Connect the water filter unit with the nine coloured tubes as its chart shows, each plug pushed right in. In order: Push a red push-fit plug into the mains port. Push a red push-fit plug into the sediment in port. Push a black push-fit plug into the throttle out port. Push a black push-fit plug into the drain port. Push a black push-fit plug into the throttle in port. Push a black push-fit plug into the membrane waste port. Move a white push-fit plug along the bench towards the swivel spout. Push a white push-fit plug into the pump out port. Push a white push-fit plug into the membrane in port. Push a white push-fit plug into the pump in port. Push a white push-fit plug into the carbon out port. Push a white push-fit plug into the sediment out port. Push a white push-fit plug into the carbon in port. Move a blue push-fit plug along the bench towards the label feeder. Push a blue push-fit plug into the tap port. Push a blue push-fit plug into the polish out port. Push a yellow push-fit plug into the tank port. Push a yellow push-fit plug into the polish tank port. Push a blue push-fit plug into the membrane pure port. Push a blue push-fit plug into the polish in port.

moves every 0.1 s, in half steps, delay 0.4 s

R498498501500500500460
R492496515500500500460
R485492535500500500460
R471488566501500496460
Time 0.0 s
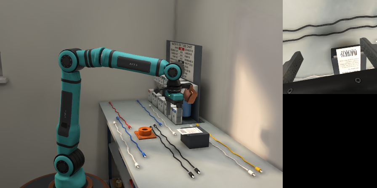C514 R539614591500600500469500595110

R458482595502500491465
R450480616504502486500
R446478625507502481500
R445478628509502479500
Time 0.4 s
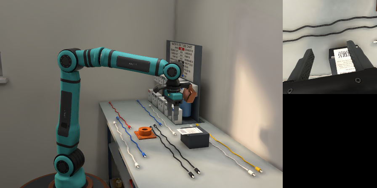C514 R537614596500600500469500595043

R445478628508502477500
R445478630507502479500
R445480630507502479500
R447480629507502481500
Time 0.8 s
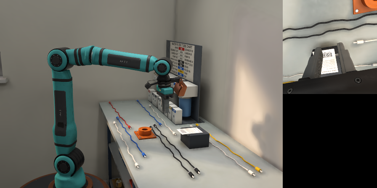C514 R529611616509600503470500595029

R447480627507502481500
R445478628508500483500
R445480628506500484500
R445478628506500484500
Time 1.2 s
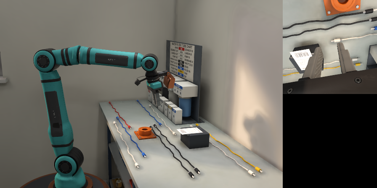C514 R520608637521598506471501596029

R445480628508502483500
R447478627507502481500
R445480630507502481500
R447480627507500479500
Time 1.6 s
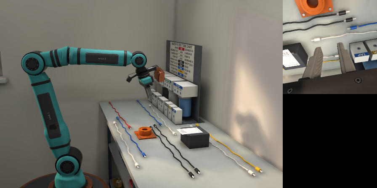C514 R510604659530595508471501596029

R448480625509500479500
R448478623509500479500
R448480623509500479500
R450480618508500483500
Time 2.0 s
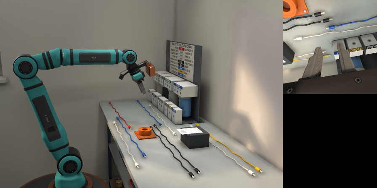C514 R502601680541591510473501596029

R455482606505500488500
R463486588504500493500
R473490566
R481494543
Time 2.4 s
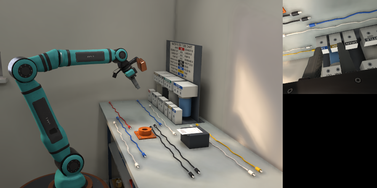C514 R493598700551585513473501596029

hold
hold
hold
R498496501
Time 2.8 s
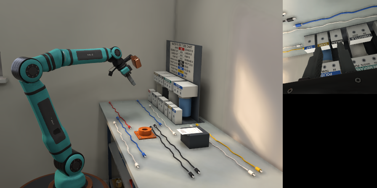C514 R488597713554583514474501596029

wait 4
R496496499
hold
hold
hold
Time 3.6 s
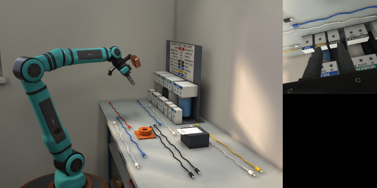C514 R487596714554583515473500596029

R489508520500498500500
R479518541500494500500
R465530568499482502500
R458536585499468504500
R454538588497458505500
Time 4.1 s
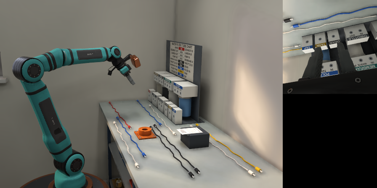C514 R487596714554583515473500596029

R456536585497454505500
R457534583497454505500
R457534583498454507500
R455534583498452507500
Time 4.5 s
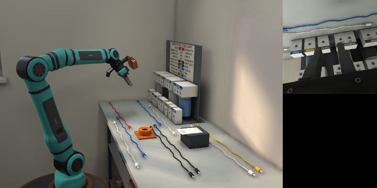C514 R481602727550584521459501591029

R456534585498452507500
R455532583497452505500
R455534583497452505500
R455534583497452505500
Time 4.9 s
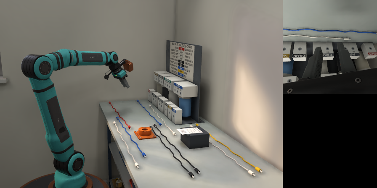C514 R473608741540586531437501577029

R457532581497452505500
R458532579497452503500
R457532577497452503500
R457532577495454504500
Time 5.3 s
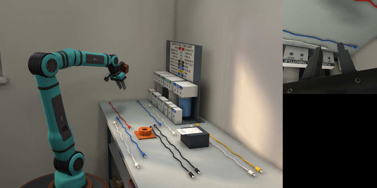C514 R466614755528588539418501557029

R457532577495454504500
R457530577495454504500
R457532577494452502500
R456532579494452502500
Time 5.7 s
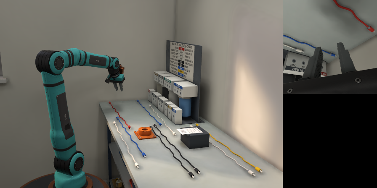C514 R459620768515589542406501533029

R457532581496452501500
R453534584496452501500
R453538584496454501500
R454542580496460501500
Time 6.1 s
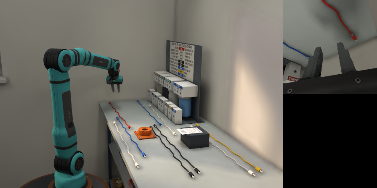C514 R452626782503591541400501506029

R460544570496466501500
R471540550498476501500
R483536530498486501500
R493522512500494500500
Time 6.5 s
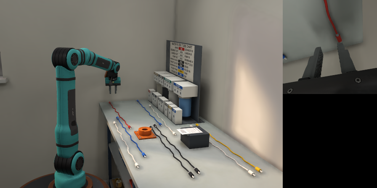C514 R444633796493592537402500480029

hold
R498502499
hold
hold
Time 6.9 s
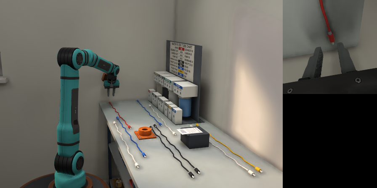C514 R440639803489593535405500469029

hold
hold
hold
R499496496
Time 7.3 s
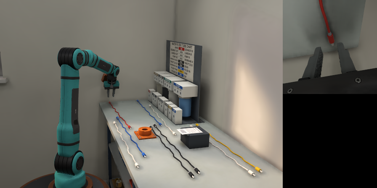C514 R440640803489593535405500469029

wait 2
R498504499507500502500
R498510499516500504500
R498512501525500507500
R496512501532500510500
R497512503537500512500
R495516505539502512500
R494522510539502512500
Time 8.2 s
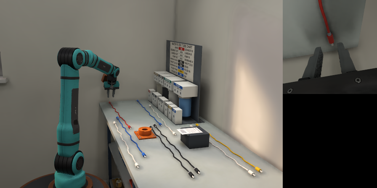C514 R440641803487591540405500469029

R494530510536502510500
R495534512527502507500
R495536512
R495530512
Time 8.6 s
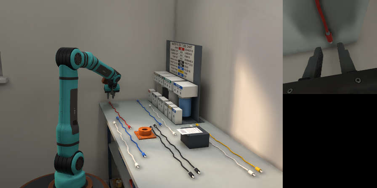C514 R439644804481580557405500469029

R496524509
R497514505
hold
R498500499
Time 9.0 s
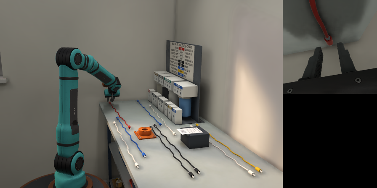C514 R438650806478570568405500470029

hold
R498498499500500500471
hold
hold
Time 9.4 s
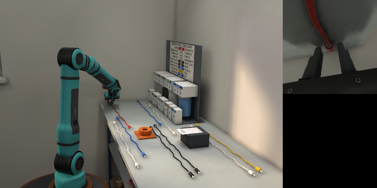C514 R438653808479570568405500470029

hold
hold
hold
R501474498
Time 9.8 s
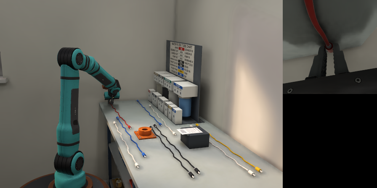C514 R438653808478570568405500470013

R508450500502504499500
R526428505502516499500
R545420512502530499500
R561434516502540499500
R569450516502546499500
R571468515502548499500
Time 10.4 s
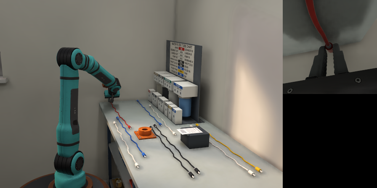C514 R440647808480569569404500473013

R571474515502548499500
R569478516502548499500
R568480514501548498500
R566482512501550498500
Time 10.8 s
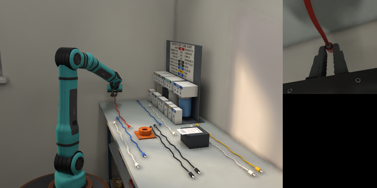C514 R450638811497569572400500497013

R564484513501548498500
R562488512501548498500
R559488510501548498500
R556488507502548499500
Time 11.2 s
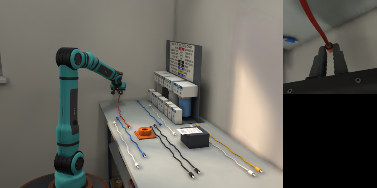C514 R462635814517569570403500524013

R554490506500550500500
R551492504499550498500
R547494503499550498500
R544494502501548498500
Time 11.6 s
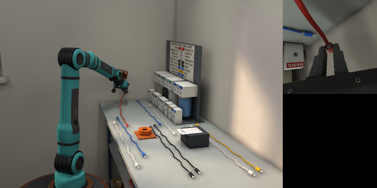C514 R472634816536569563413500550013

R544498500499548498500
R541500499499548498500
R538504495499548498500
R538510493499548498500
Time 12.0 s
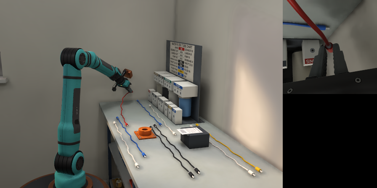C514 R480633817552569550431499572013

R540518495499548498500
R549536513500542500500
R561548531498534501500
R570546542499522502500
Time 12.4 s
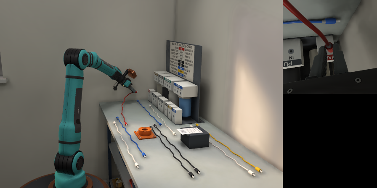C514 R487634817564569534453500588013

R572534540
R560518529
R544508517
R527500507
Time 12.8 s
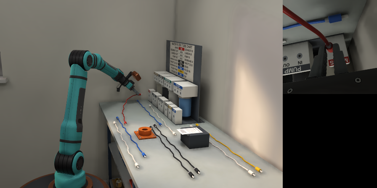C514 R497641821569569519473500596013

hold
hold
hold
hold
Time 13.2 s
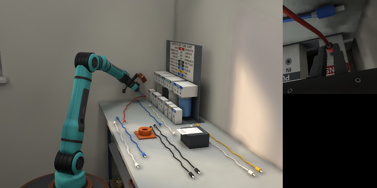C514 R506644826569570518474500597013

hold
R498494499
R498492499
R500490500500502500500
R504492501
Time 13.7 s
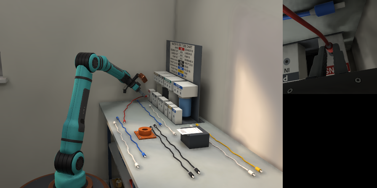C514 R506644826569570518474500597013

R511496501
R513496502
R517496501
R517496501
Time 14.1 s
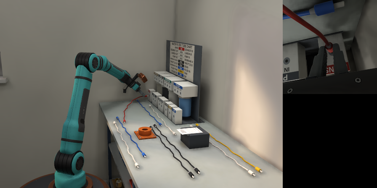C514 R506643826569570518475500597013

R520496503
R521498502
R520498503
R518498503
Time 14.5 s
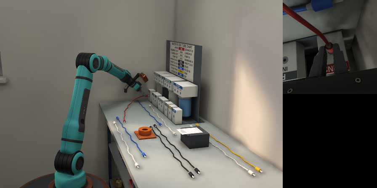C514 R508643826569570517475500597013

hold
R515498502
hold
hold
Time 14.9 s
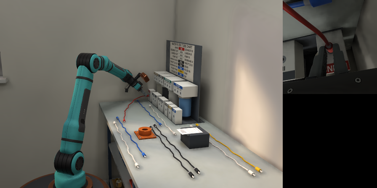C514 R510643827568571517475500597013

hold
R504496499
R501498498501500496516
hold
R501498496
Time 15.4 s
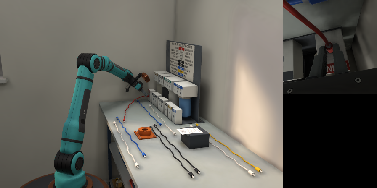C514 R511643827568571517475500597013

R495496497501500498500
R493490498
R486474494
R475452484
R457428466501504502500
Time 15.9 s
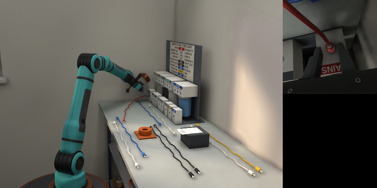C514 R512643827569570517475500597029

R441414446499506504500
R431412426498512509500
R429422410498520513500
R430434401498528515500
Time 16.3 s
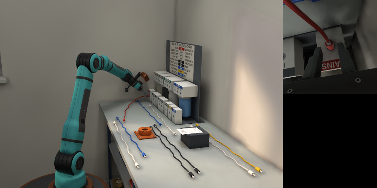C514 R509639826570570518475500597029

R437444395497536518500
R443452396499542519500
R451460400499544519500
R456470404500544521500
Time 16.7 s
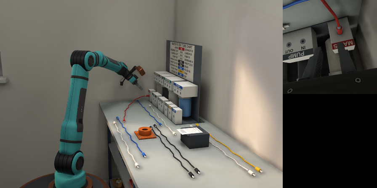C514 R498625814567573512483500599029

R461478407502544520500
R465484406501546518500
R467486405503546518500
R470490402505546517500
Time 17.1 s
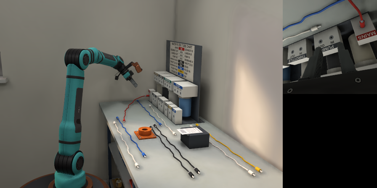C514 R489618797560580497506499600029

R472494402507546517500
R472496402507546517500
R474498401507546517500
R474500401509544516500
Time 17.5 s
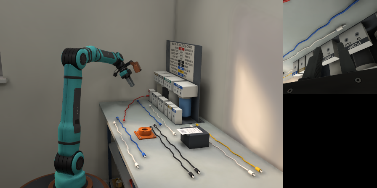C514 R483615781549586484531499595029

R474502401510544514500
R476502401510544514500
R476502403512544513500
R477502405512544513500
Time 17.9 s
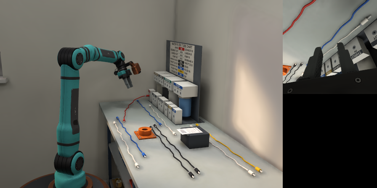C514 R479615765536591478555499584029

R477504405513544511500
R476502407513544511500
R478502407513544509500
R478502407515544508500
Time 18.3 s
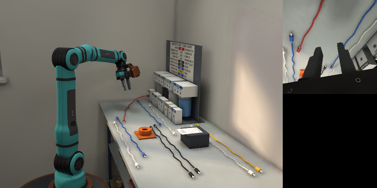C514 R475616749522595477574499567029

R478502408514544506500
R478504408516544506500
R479506412516544504500
R481510420514540504500
